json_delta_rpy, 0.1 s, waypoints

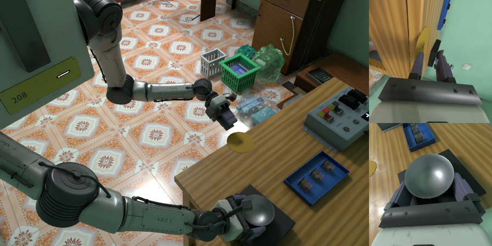R 639 206 63, 39 81 -44, 90 -43 0, 89. L 380 470 42, 94 -20 -28, 27 -5 96, 31. Base. Camera 742 -179 849, -45 49 -74, 74 67 0

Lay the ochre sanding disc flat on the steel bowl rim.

{"right": {"position": {"x": 0.3, "y": 0.3, "z": 0.1}, "rotation": {"roll": 0.1, "pitch": 0.3, "yaw": -0.3}, "grip": 0.92}, "left": {"position": {"x": -10.1, "y": 4.6, "z": -26.6}, "rotation": {"roll": -2.3, "pitch": -12.1, "yaw": 0.2}}}
